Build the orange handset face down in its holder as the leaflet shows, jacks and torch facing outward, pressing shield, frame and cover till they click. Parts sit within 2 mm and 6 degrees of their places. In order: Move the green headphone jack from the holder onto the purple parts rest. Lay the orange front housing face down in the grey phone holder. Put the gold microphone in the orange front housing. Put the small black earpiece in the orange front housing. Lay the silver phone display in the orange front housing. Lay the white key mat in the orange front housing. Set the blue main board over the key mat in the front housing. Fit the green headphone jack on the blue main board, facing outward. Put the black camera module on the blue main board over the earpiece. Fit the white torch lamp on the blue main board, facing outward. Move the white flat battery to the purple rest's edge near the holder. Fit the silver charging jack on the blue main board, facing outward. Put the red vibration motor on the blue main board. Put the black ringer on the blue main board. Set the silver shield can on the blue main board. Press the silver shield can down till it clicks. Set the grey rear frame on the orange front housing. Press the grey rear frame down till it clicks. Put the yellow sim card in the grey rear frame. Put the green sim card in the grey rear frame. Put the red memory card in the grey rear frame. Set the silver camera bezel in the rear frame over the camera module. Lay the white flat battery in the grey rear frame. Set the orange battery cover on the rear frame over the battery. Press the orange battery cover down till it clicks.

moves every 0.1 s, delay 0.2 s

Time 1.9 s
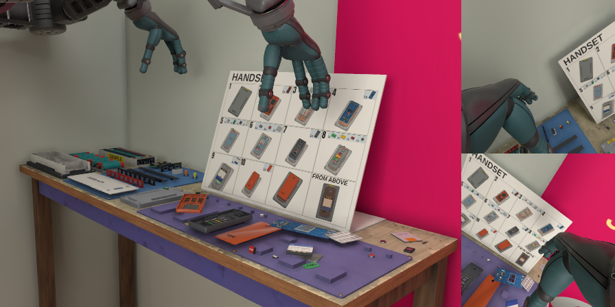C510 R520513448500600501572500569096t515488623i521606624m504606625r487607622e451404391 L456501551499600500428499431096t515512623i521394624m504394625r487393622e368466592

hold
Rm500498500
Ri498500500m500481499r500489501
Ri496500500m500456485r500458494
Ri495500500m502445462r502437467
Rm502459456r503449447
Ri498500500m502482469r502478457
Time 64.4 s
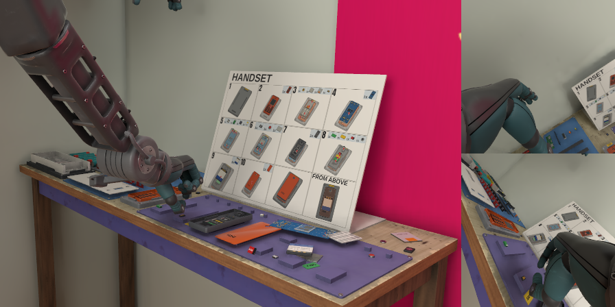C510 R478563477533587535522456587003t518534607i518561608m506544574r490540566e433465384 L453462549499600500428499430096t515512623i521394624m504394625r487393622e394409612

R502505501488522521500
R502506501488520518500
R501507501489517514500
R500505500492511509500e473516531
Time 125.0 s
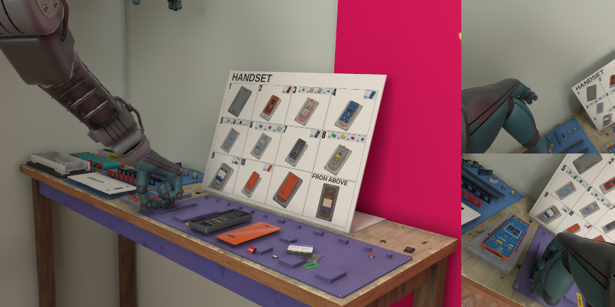C510 R463571491503600504576495565000t518538606i518557608m506543574r490540566e434479394 L453462549499600500428499430096t515512623i521394624m504394625r487393622e394409612

Rt500498499i500498498
Rt500501497i500497496m500500498r500500498
Rt501503497i501497497m501500497r500500497
Rt501505498i501496499
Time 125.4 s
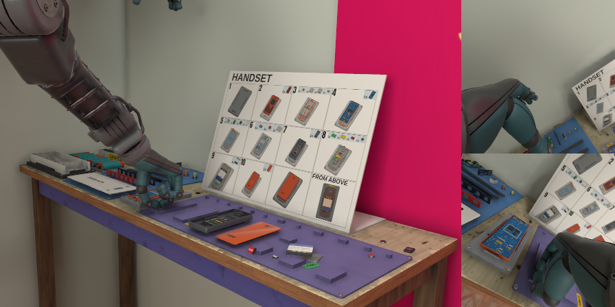C510 R463570491503600504576495565000t518536607i519554608m506543574r490540566e434479394 L453462549499600500428499430096t515512623i521394624m504394625r487393622e394409612

Rm500500497r500500497
Rm500500497r500500497
Ri500496498m500500497
Rm500500497r500500497
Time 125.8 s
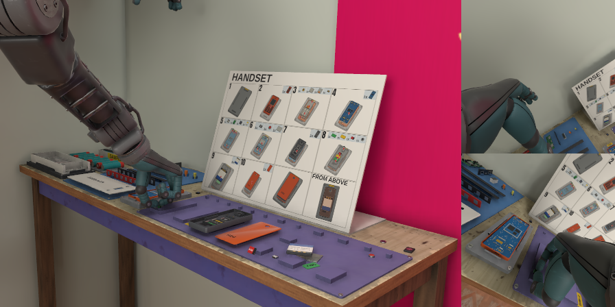C510 R463570491503600504576495565000t518537606i519554608m506543570r490540561e434479394 L453462549499600500428499430096t515512623i521394624m504394625r487393622e394409612

hold
R500499500m500500497r500501497
R500497500
R500492500
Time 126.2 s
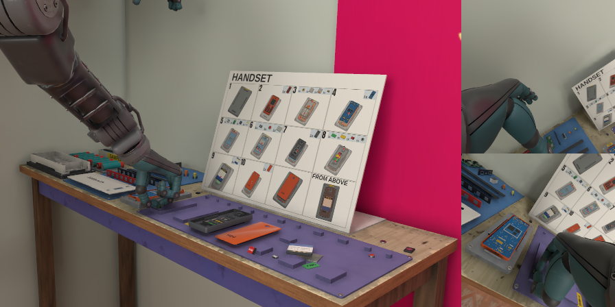C510 R463570491503600504576495565000t518536606i519554608m507543567r490540559e434479394 L453462549499600500428499430096t515512623i521394624m504394625r487393622e394409612

R500487500m500501498r500501499
R500487500
Re506497497
Rm500501499r500501499
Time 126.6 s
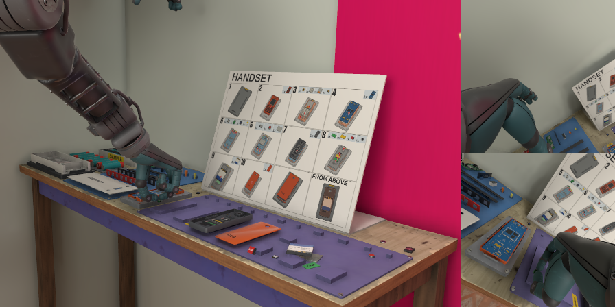C510 R463567491503600504576495565000t518536606i519554608m507544564r490542557e435477393 L453462549499600500428499430096t515512623i521394624m504394625r487393622e394409612

hold
hold
R500496507500491501500
R501492515499481501500
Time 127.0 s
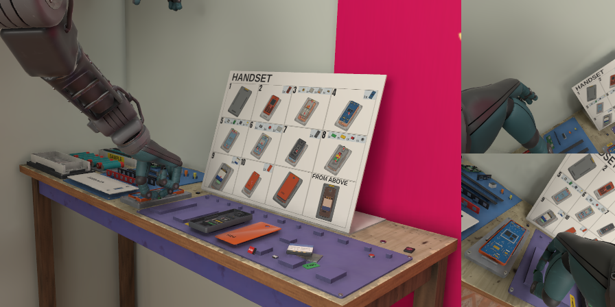C510 R463566491503600504576495565000t518536606i519554608m507545563r490543556e436477392 L453462549499600500428499430096t515512623i521394624m504394625r487393622e394409612

R503492521499475501500
R502495523499472501500
R501498524499470502500
R502499524499470502500
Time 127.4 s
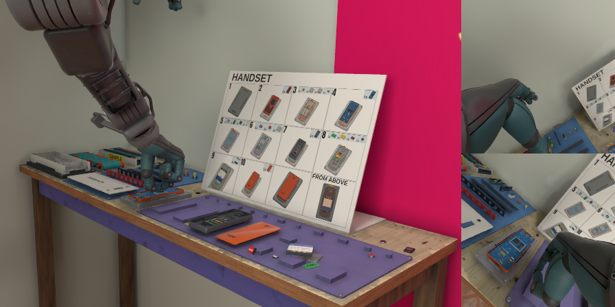C510 R463563498501600503556497583000t518536606i519554608m507545563r490543556e449476392 L453462549499600500428499430096t515512623i521394624m504394625r487393622e394409612

R502499524500470502500
R501500523500470502500
R502501523500471502500
R502501524500472503500
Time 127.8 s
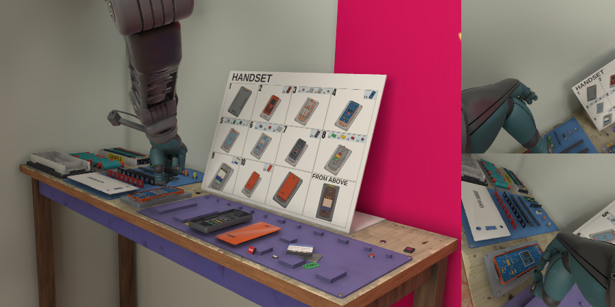C510 R462563507499600502516498599000t518536606i519554608m507545563r490543556e472475400 L453462549499600500428499430096t515512623i521394624m504394625r487393622e394409612

R501501523500472503500
R501502523501471503500
R501504523501471503500
R502506524501471503500
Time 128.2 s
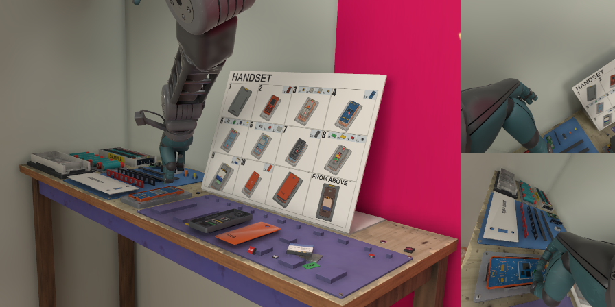C510 R463564516496600500476499597000t518537606i519554608m507545563r490543556e490473414 L453462549499600500428499430096t515512623i521394624m504394625r487393622e394409612

R501507522501475502500
R500507518501480502500
R498505509500488502500
R499502504500495501500
